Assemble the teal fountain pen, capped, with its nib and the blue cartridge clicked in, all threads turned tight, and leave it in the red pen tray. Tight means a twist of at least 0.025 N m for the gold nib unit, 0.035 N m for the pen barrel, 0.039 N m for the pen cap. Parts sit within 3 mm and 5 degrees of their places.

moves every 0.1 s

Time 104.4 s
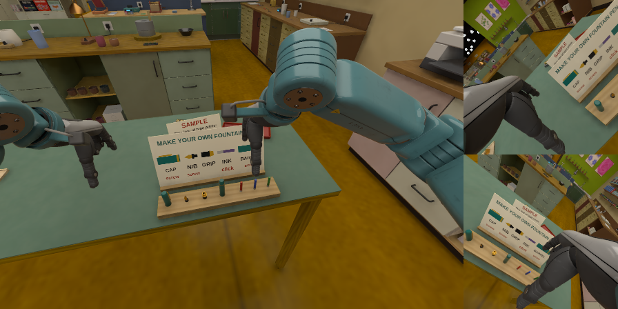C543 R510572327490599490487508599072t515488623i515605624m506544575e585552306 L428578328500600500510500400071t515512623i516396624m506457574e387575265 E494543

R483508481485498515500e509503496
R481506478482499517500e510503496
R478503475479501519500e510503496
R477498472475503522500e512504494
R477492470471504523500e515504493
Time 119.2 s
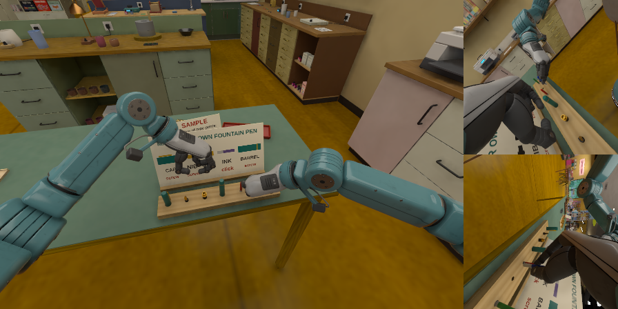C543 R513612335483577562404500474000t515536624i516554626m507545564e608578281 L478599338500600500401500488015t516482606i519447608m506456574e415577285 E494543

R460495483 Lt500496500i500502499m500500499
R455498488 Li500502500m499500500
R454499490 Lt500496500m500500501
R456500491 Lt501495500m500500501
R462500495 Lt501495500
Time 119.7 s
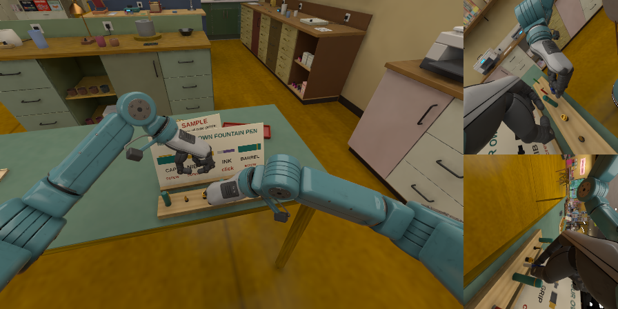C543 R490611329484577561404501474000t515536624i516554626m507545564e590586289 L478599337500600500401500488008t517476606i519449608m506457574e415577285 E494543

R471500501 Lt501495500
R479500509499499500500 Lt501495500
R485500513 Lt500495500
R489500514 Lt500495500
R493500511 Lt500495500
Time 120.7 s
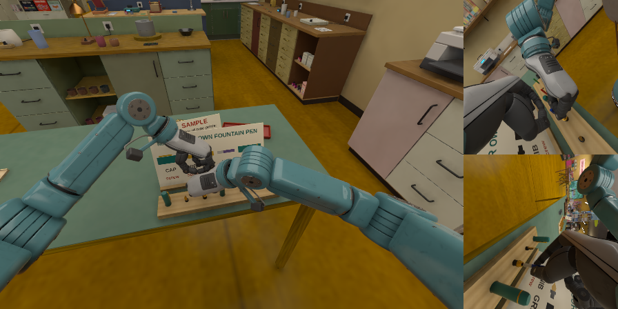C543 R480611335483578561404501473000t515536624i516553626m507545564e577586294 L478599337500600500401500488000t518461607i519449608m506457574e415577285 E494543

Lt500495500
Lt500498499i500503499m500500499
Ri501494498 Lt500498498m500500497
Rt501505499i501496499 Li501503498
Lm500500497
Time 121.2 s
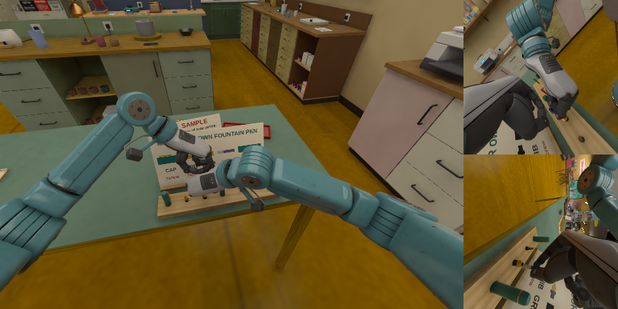C543 R480611335483578561404501473000t514533625i517552626m507545564e577586294 L478599337500600500401500488000t517460607i519449608m506456572e415577285 E494543

Lm500500497
Lm500500497
hold
hold
R500500500499500502500 L501506500t501499499
R500500500498500503500 L501512500
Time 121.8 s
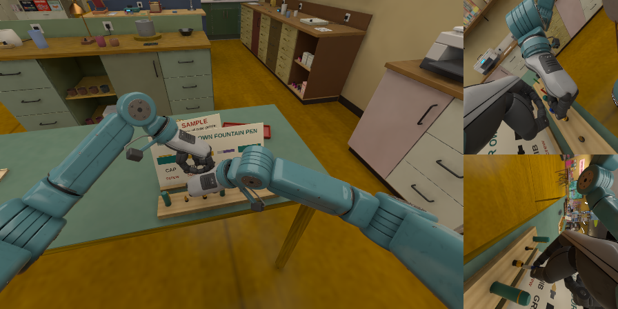C543 R480611335483578560404500473000t514534625i517552626m507545564e578586294 L479600338500600500401500488000t517460606i520449608m506456569e415577285 E494543

R500501500497500505500 L501516500
R500502500497500506500 L501515500
R500502500498501505500 L501512499t500498499i500501499
R500502500 L501508499
L500506500
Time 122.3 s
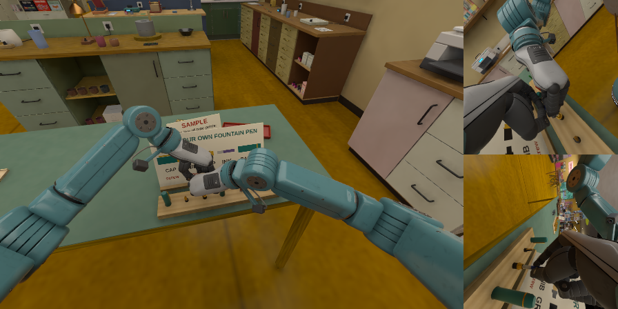C543 R480612335477579557404491474000t514534625i517552626m507545564e579587292 L479607337500600500401500488000t518461606i520449607m506456569e415580283 E494543

R500502500 L500506501
R500502500 L499507500
R500502500 L499509500t500499499
R500502500 L499510500
R500503500 L498512500
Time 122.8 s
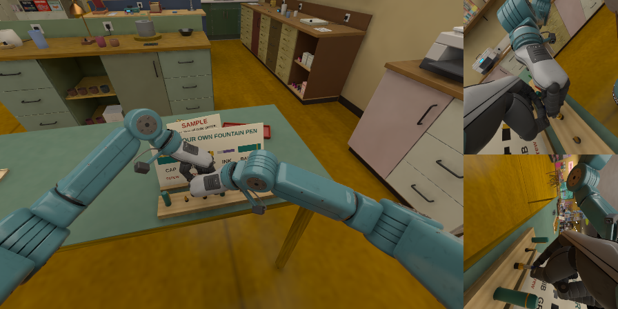C543 R480613335477578558404491474000t514534625i517552626m507545564e579588292 L479608338501600500401501489000t518461606i520450605m506456569e416581283 E494543

L498513500
L497514500
L497516500i500500502
R499501501 L496517500
Rt501504499
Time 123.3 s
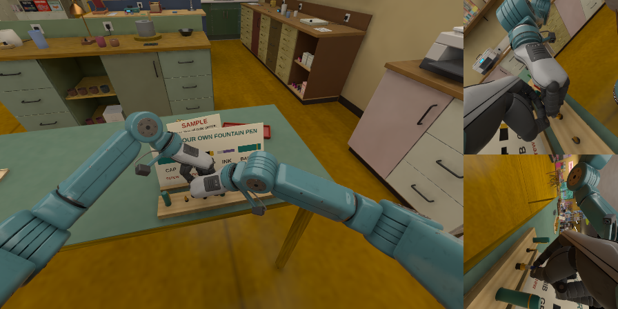C543 R480614335477579557404491474000t514534625i517552626m507545564e579588292 L479610338502600501401502489000t518461605i520450604m506456569e416582283 E494543

Rt500503500
R500499501
hold
Rt500502499i500497499 L498512499t500499500i500499503
R500499501t500501500i500499500 L498506499t500502501i499495504m500500501
R500498500t500499500i500501500 L498499500t499508502i498487504m500500504
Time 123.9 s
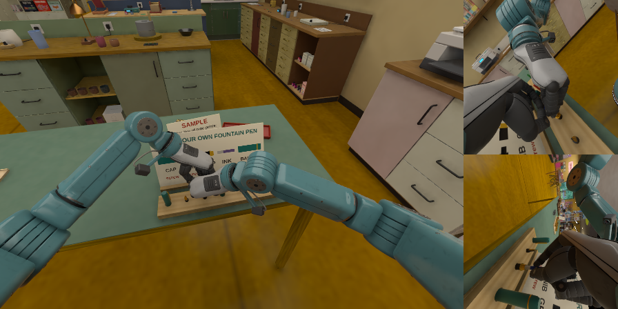C543 R480613335477579557404491474001t514532626i517552626m507545564e579588291 L479610337501600500401501489000t518462605i520449605m506456569e415582282 E494543

R501498499t500499500i500501500 L500491500500499501500t500512502i498482504m500500505
R501497498t500498499i500503500 L503485500500497501500t500511500i498483502
R502494495t500498499i500505500 L504487500500492501500i498491500m500500502
R503490492t500496499i499512501m500500502 L504493501500487500500i499498500m500500501
R506486485t501492499i498520499m500499505 L504498501500484499500
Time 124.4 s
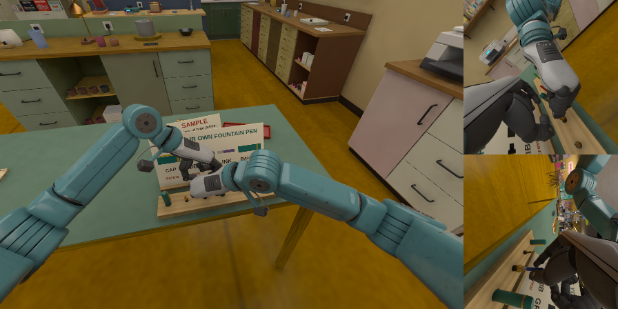C543 R481610332477578558404491474007t514528625i517556627m507545565e580588291 L481605338500600500403500474015t518474606i517431608m506457574e415581283 E494543

R509483477t501496499i498515499m500499507 L504500500500482500500t500500501
R514484467500499500500t501500499i499507499m500499506 L505500500500481500500t500499501i500502500
R521487463502498501500t500503500m500500505 L506500501500482500500
R535489475506495502500t500503500i500498500m500500502 L506501501500482500500t500499500
R547490492509492502500m500500502 L506501500500482500500
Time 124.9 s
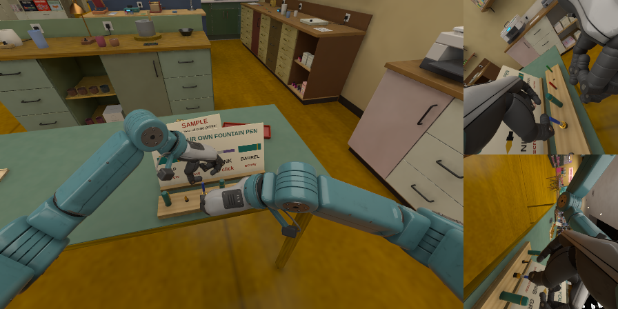C543 R494602318473574561406491468013t515527625i516566625m507543573e593587286 L483605338500600499418500443014t518473607i517433608m506457574e415584281 E494543

R553490502510491503500 L505500501501482500500
R553491504511491503500t500501500 L505500501500482500500
R553491504511491503500 L505501500500482500500
R552491504511490503500 L506501500500482500500
R550492505510492503500 L505500501500483500500
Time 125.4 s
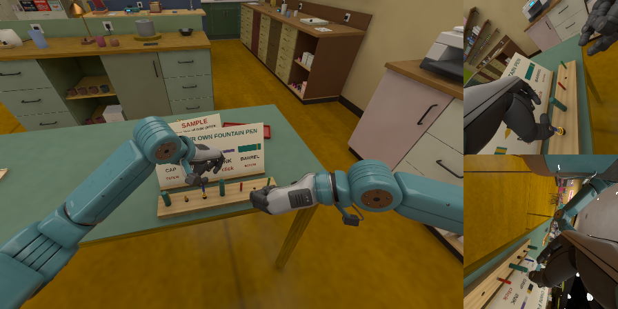C543 R521596320458559569413494451011t515528624i516566625m507543574e623566269 L486605338500600500441500419013t518473607i517433608m506457574e418587280 E494543

R547492506510493503500e526471464 L504500501500484500500
R545492505510493502500e519479466 L505501500500484500500
R545493505510492502500 L505501500500483501500
R538493504508493503500 L505500501500482501500e511499504
R527493503506495503500 L505499501500482500500e508493507
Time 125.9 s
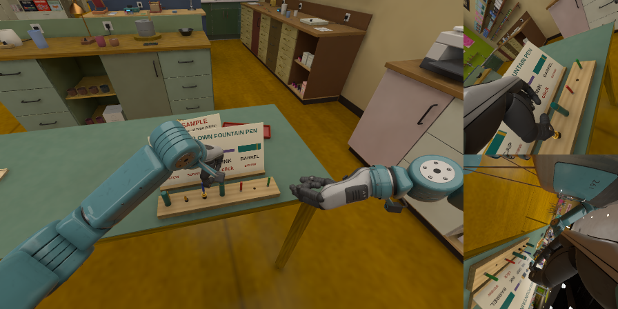C543 R543591322447546571420499441011t515528624i516566625m507543574e633552253 L489605339500600500469500405013t518473607i517433608m506457574e424588281 E494543

R515496501504497501500 L505501500500482500500e507491508
L505501501500482500500e508491509
L505501501500482500500e509490510
L505501501500482500500e510489510
L504501501500482500500e510489509
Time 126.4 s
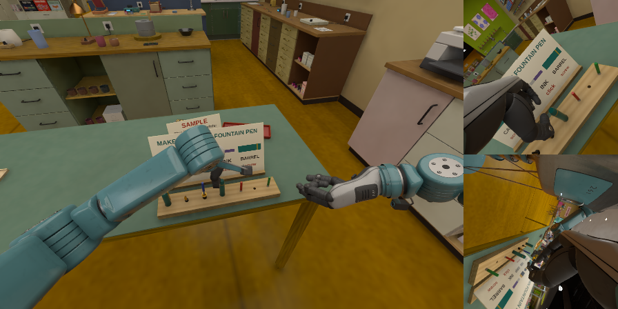C543 R546591322445544571421500439011t515528624i516566625m507543574e634550251 L491605339500600500502500400013t518473607i517433608m506457574e428583285 E494543

L504501500500483500500e510489509
L503503500500486500500e509493506
L503506501500491500500
L503511500500496500500
L502515499
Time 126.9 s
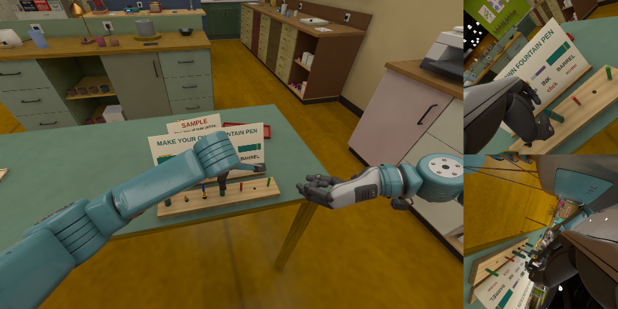C543 R546591322446544571421500439011t515528624i516566625m507543574e634549251 L493609339500600500520500402013t518473607i517433608m506457574e433581287 E494543

L500516500
L500515500
L500511500
L500505500
hold
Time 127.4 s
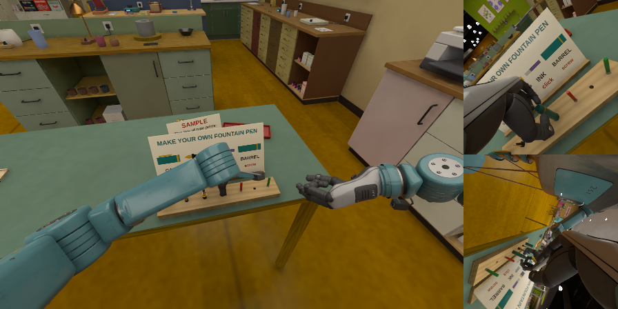C543 R546591322445544571421500439011t515528624i516566625m507543574e634550251 L493614339500600500520500402013t518473607i517433608m506457574e433584286 E494543

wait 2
Rt500498500i499502501m499500502
Rt500489502i500513503m499499512
Rt500475502i500523502m498513535
Rt500466499i504532499m498543547
Rt500470497i503527497m498555538
Rt500481496i505518496m500547517
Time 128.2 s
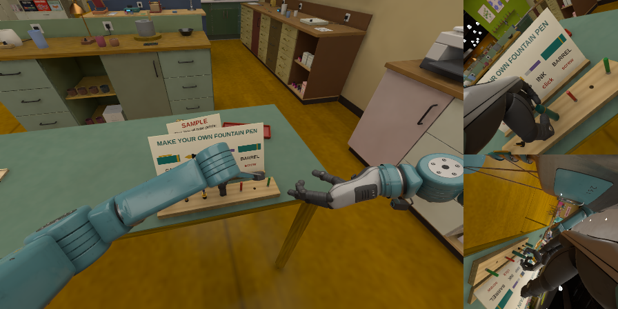C543 R546591322445544571421500439076t515497625i518598626m504577623e634550251 L493614339500600500520500402013t518473607i517433608m506457574e433584286 E494543

Rm500529503
hold
Rm500507500
hold
hold
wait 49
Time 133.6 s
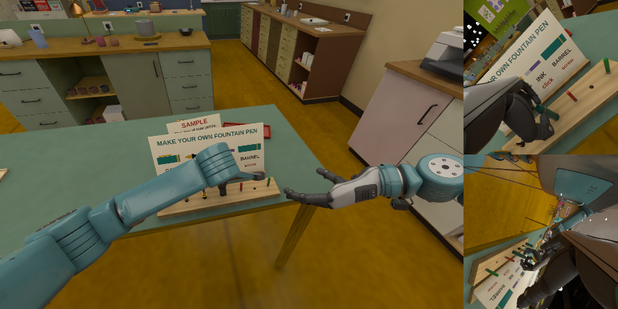C543 R546591322445544571421500439096t515488623i521603625m504606626e634550251 L493614339500600500520500402013t518473607i517433608m506457574e433584286 E494543

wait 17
Lt500496500i501505500
L499500500
Li501505500
Lt500497500i500505500
Li500505500
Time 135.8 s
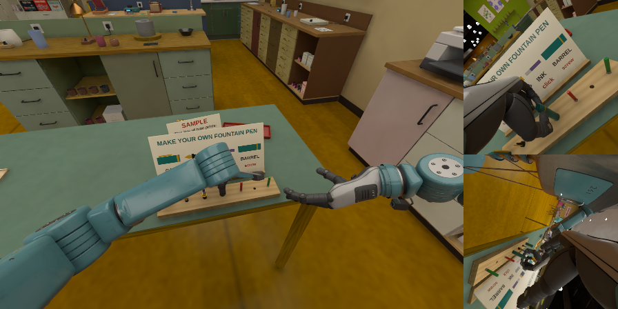C543 R546591322445544571421500439096t515488623i521604625m504606626e634550251 L493614339500600500520500402006t518469607i518440608m506457574e432584286 E494543

Lt500498500i500505500
Lt500501499i500501499
Lt500498498i500503498m500500497
L500496500i501503497
L500488500t501495498i501505498m500500497
